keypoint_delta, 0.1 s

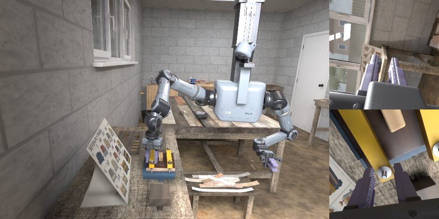R -53 494 914, 0 100 0, 97 0 -24, 34. L 649 578 1017, -13 1 -99, -1 100 1, 20. Base. Camera 597, 1 24 97, 100 -3 0

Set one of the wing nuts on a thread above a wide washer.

R498477511479500501519500494 L500500500 B500500500
